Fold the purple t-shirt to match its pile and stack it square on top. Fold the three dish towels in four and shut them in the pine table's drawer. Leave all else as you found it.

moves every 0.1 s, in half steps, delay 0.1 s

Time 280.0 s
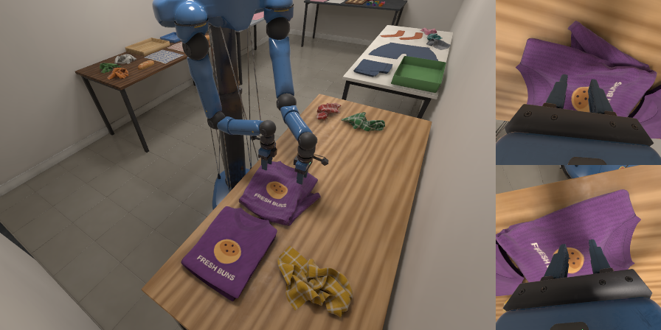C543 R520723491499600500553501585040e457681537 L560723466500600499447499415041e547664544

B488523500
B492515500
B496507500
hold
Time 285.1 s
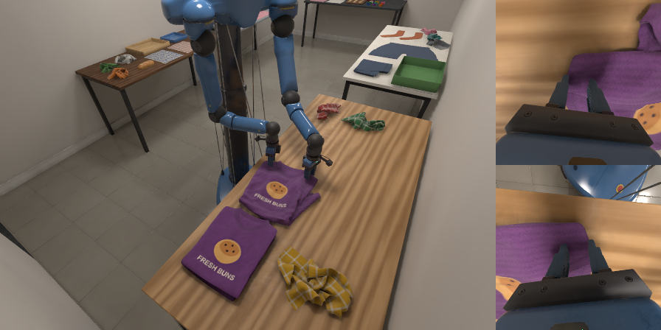C543 R526745517500600500531500595037e454682550 L575745489500600500426500433036e554672564

R500504500 L500504500
R500504500 L500506500
R499506502 L500506500
R499506502 L500504500
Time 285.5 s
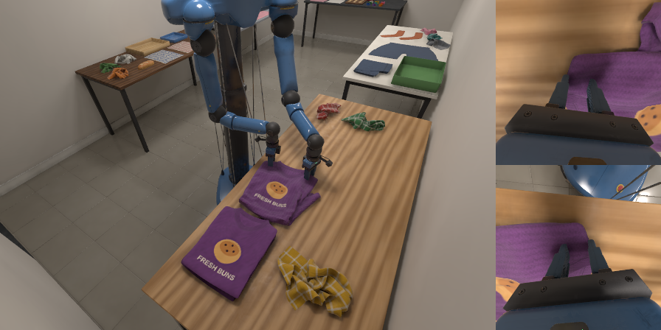C543 R526746517500600500531500595037e454682550 L575746489500600500426500433036e554672564

R500506500 L500506500
R500506500 L500506500
R500506500 L500506500
R500506500 L500506500
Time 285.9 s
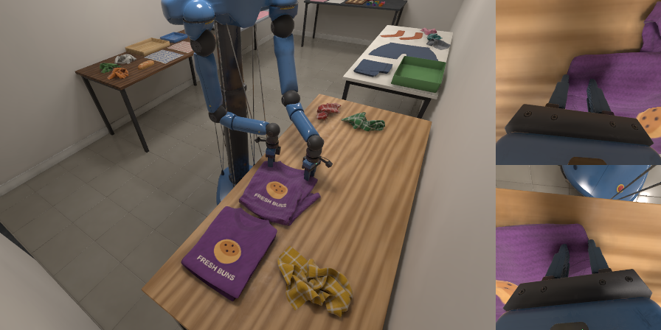C543 R526748518500600500531500595037e454682550 L575748489500600500426500433036e554671564

R500506500500500500497 L499506502
R500506500500500500492 L499506502500500500494
hold
hold
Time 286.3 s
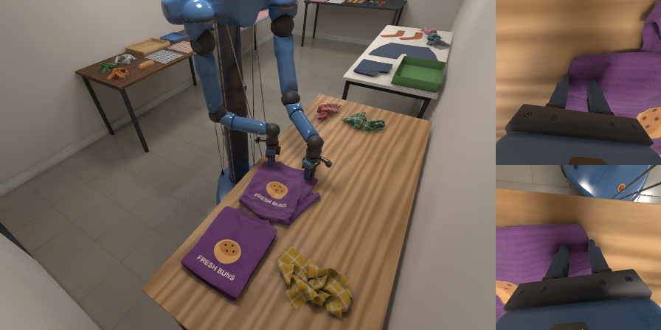C543 R526748518499600499532501595037e454682550 L575748489500600499426499433036e554671564

L500508500
hold
R500506500 L501508503503500499500
hold
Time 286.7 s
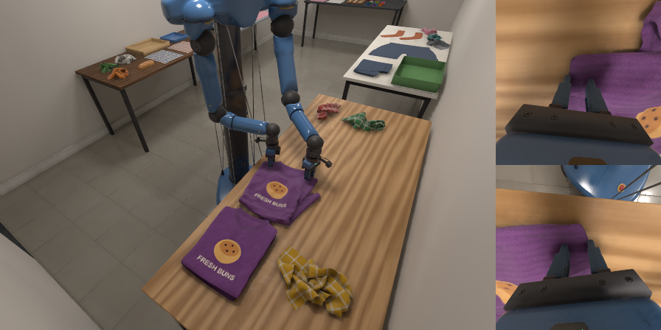C543 R526748517500600499531501595030e454682550 L575748488500600499426499433030e554671564

hold
R499506502501500498497 L501506503503500499496
L501508503
hold
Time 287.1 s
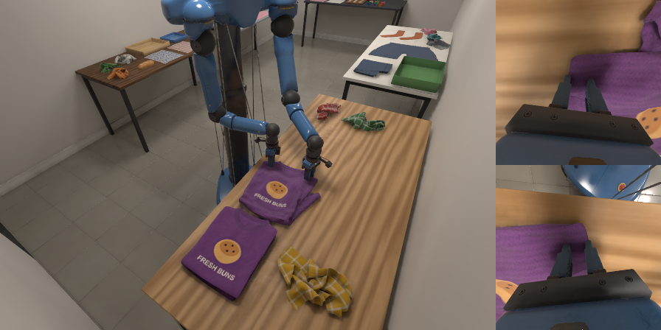C543 R526748517500600499532501595027e454682550 L575748488500600499426499433030e554671564

hold
hold
hold
R499508502502500501494 L503508504502500501495
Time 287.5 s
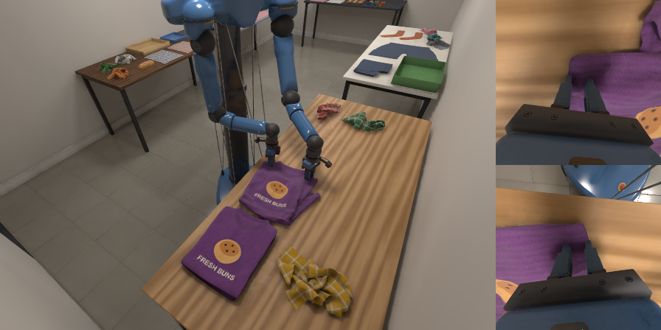C543 R526748517500600499531501595027e454682550 L574748488500600499426499433027e554671564

hold
R499506502 L503506504
L503508504
hold
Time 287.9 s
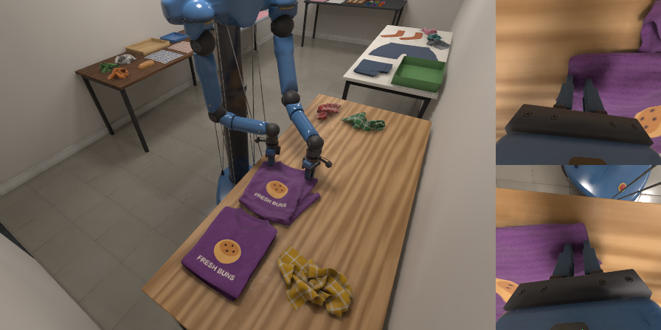C543 R526748517500600499531501595021e454682550 L574748488499600499426499433022e554671564

R501506503503500499500
R501506503503500499496 L503506504503500499495
hold
hold
L501508503
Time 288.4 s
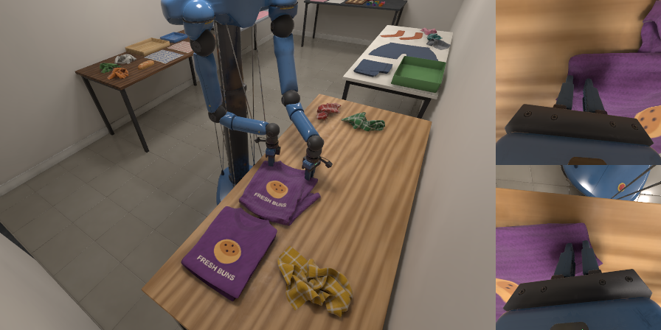C543 R526748517500600499531501595018e454682550 L575748488499600499426499433022e554671564

hold
hold
R500506500502500501494 L503508504501500498495
hold
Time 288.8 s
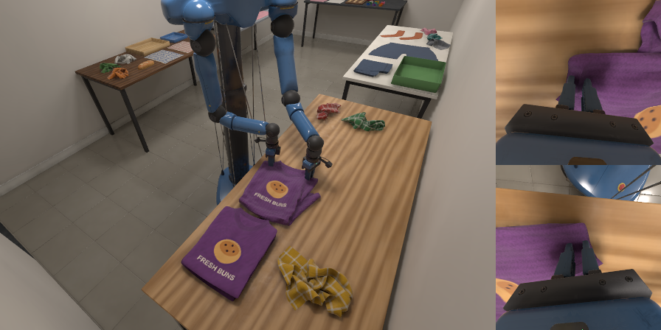C543 R526748517500600499531501595018e454682550 L574748488499600499426499433013e554671563

hold
hold
R499508502
hold
R499506502503500499496 L503508504503500499496
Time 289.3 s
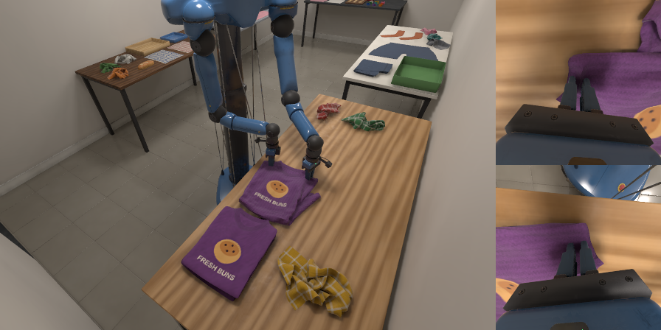C543 R526748517500600499531501595013e454682550 L575748488500600499426499433013e554671564

hold
L501508503502500501496
hold
hold
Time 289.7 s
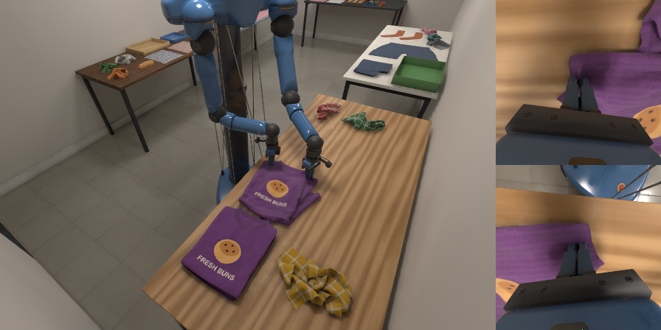C543 R526748517500600500531500595008e454682550 L574748488499600499426499433009e554671564

R499508502
R499508502500500500497 L503508504503500499497
hold
hold
R501506503502500501505 L503508504503500499504
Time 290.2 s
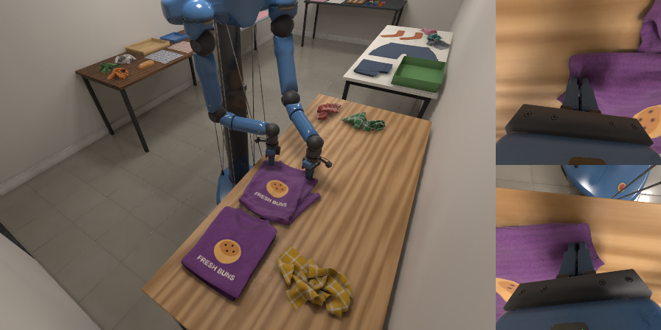C543 R526748517500600499531501595004e454682550 L575748488499600499425499433009e554671564

R501506503502500501507 L503510504503500499507
R499508502
L502508505
hold
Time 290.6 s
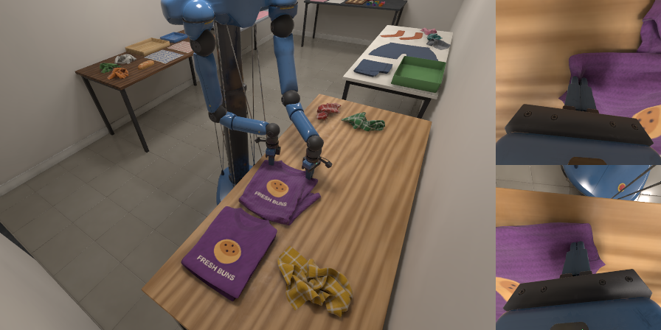C543 R526748517500600499531501595001e454682550 L575748488500600499425499433004e554671563

R500508500502500501495 L501508503502500501495
hold
R498506499
L501510503
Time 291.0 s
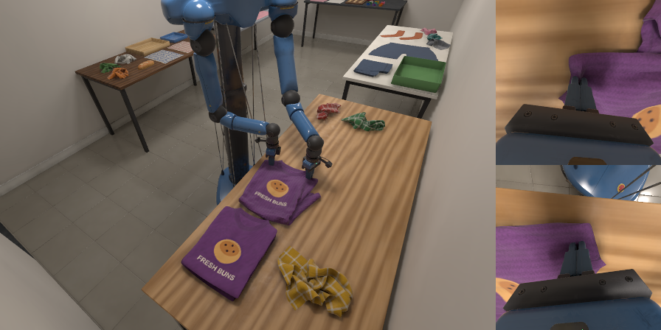C543 R526748518500600500531501595005e454682550 L575748488499600499425499433004e554671564

hold
R499508502 L503508504
hold
L501508503
R499506502
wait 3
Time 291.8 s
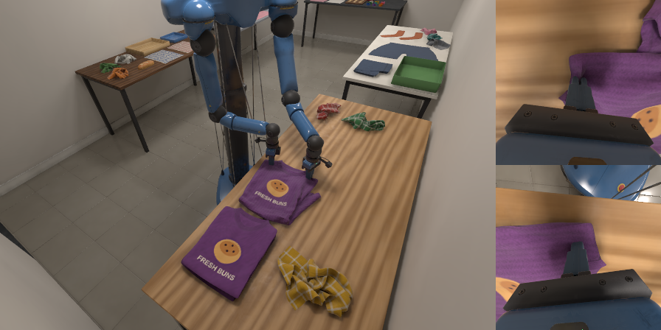C543 R526748517500600499531501595000e454682550 L575748488499600499425499433003e554671564

hold
R498496499501502498500 L501498503503498499500
R496484498501504498500 L500486500503494499500
R496470495503506499500 L497470496501492498500
R495460493503508499500 L495458493501492498500
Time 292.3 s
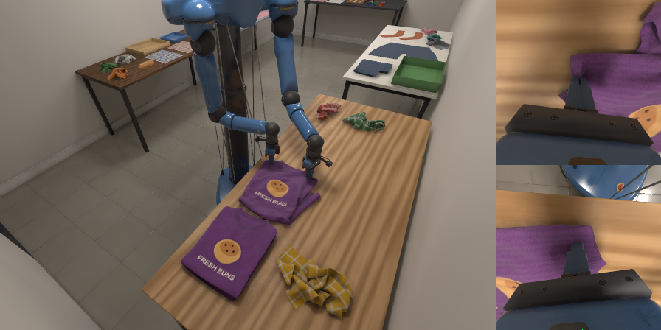C543 R526744517500600500534499594000e453682551 L575744488500600500428500431003e554672564

R494458490498508499500 L493456492500492500500
R492458489498508499500 L494458490500492500500
R492458486499508497500 L492460489500492500500
R493460484499508497500 L492460486500492500500
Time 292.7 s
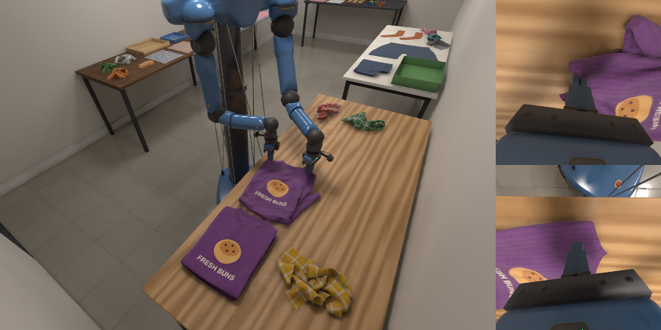C543 R524736515502600500539499592000e453682551 L573736486500600500432501427003e553671563

R493462484499508497500 L491460484500492500500
R492462482497508496500 L492460482500492500500
R490462481496508498500 L490460481500492500500
R488462480498508499500 L487462479500492500500
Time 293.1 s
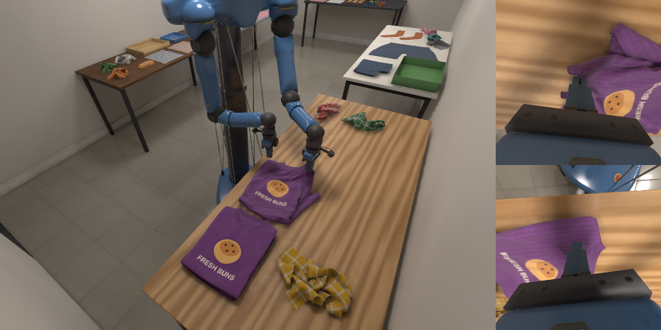C543 R523727511504600498545500589000e452682551 L571727483500600500436500423003e553670561

R488462480499508497500 L486462476502492501500
R489464478499508497500 L488464475502492501500
R490472481498508499500 L491472479500492500500
R493482487498504499500 L492482486
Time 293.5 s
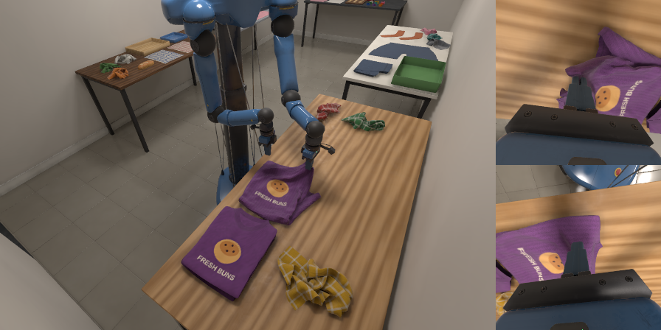C543 R520718506506600497551500586000e452682550 L568718477500600501442501419003e553666554

R497490494 L497490494
hold
hold
hold
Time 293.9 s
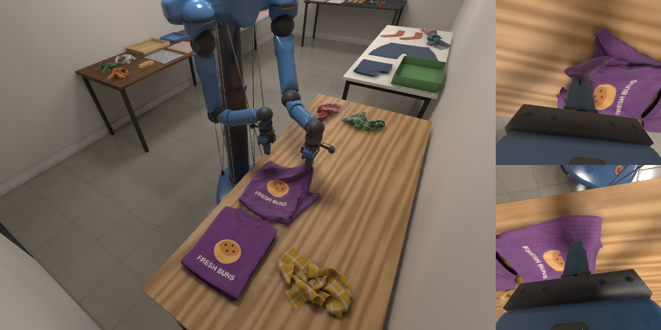C543 R519717505506600497551500586000e453682550 L568717476500600501442501418003e553666554

hold
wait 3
R507508504500502500510 L499500502500498500500
R514518508502502501522
R519528511502502501500
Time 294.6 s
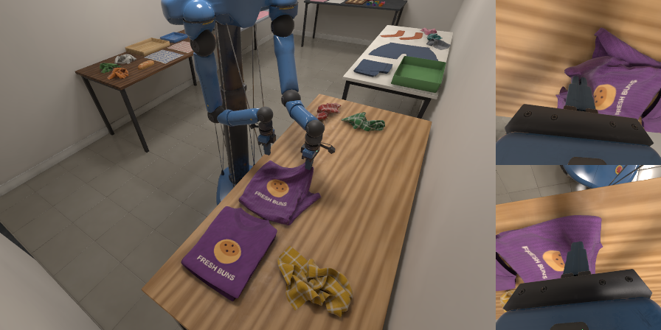C543 R520718505506600497552500585000e453682550 L568717476500600501443501418002e553666554

R521536512501504503537
R521538512
R519538511502502501535
R516540509502502501500
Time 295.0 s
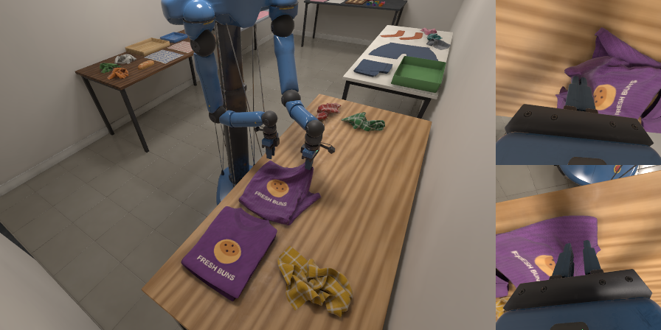C543 R524725507504600497554500584029e455682549 L568717476500600501443501418002e553666554

R512540507501502503500
R511540506501502503500
R509542505502502501500
R507544504504500502500
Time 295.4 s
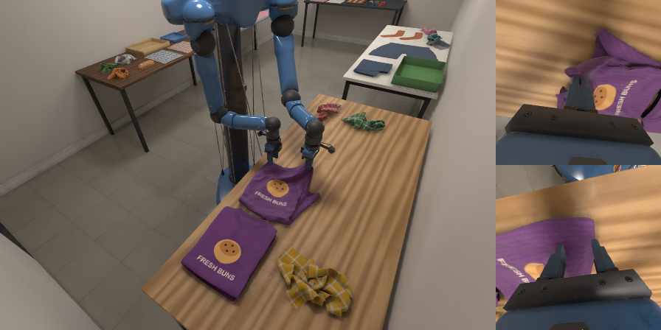C543 R528735509502600498555500584050e456682548 L568717476500600501443501418002e553666554

R505542503
R504534502501500503500
R500522500
R500510500
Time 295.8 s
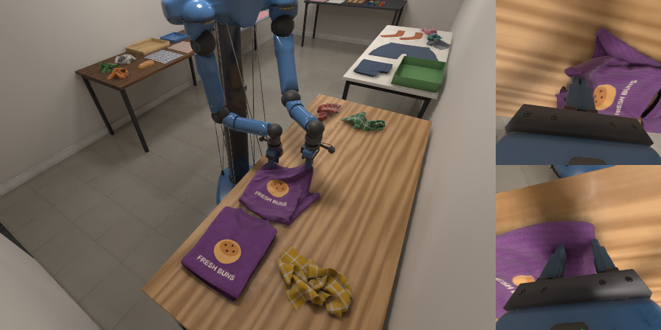C543 R529744510500600500555500583050e458681547 L568717476500600501443501418003e553666554

hold
hold
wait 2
R500502500
R500506500
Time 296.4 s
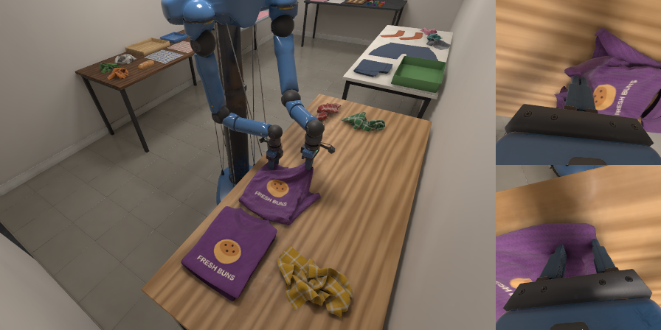C543 R529745510500600500555500583050e458681547 L568717476500600501443501418003e553666554

R500506500
R500504500
R500504500
hold
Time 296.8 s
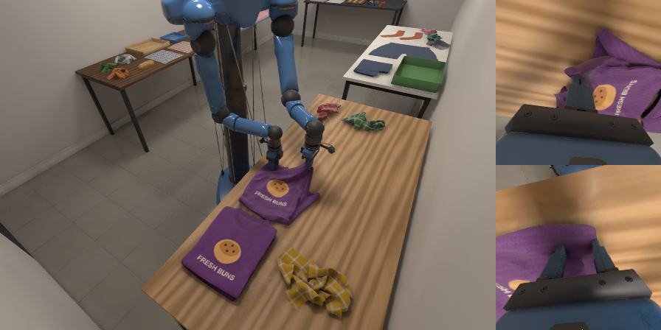C543 R529746510500600500555500583050e459681547 L568717476500600501443501418003e553666554

hold
R500502500
R499504502
R499504502500500500493
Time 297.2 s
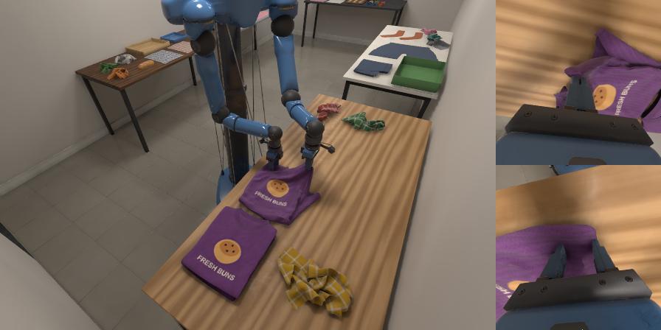C543 R529747510500600500555500583050e459681547 L568717476500600501443501418003e553666554

hold
R500502500
R500502500502500501504
R500504500
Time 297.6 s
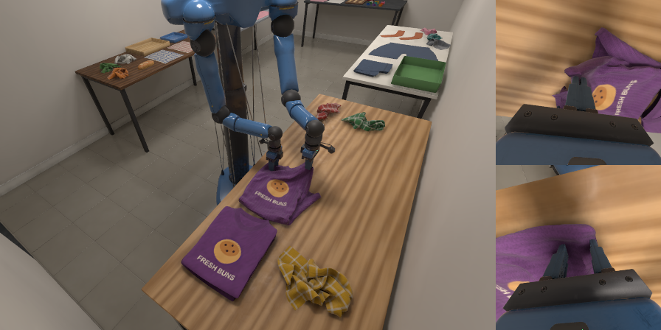C543 R529747509500600500555500583043e459681547 L568717476500600501443501418003e553666554

hold
R499502502501500498496
R499504502
hold
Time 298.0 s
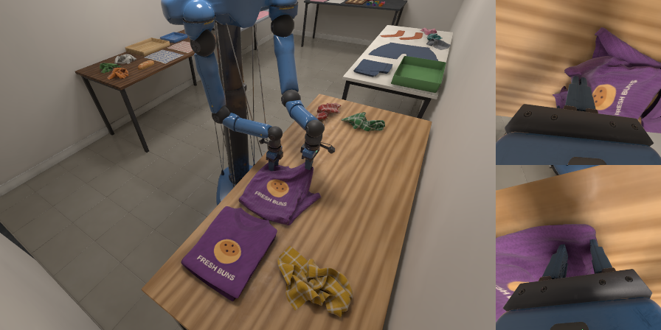C543 R529747510500600500555500583044e459681547 L568717476500600501443501418003e553666554

hold
R499506502
hold
R501504503502500501494
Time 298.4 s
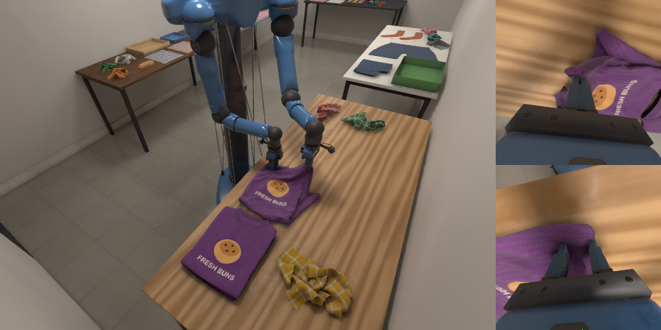C543 R529747509500600500555500583039e459681547 L568717476500600501443501418003e553666554

hold
R499506502501500498495
hold
R499506502502500501495
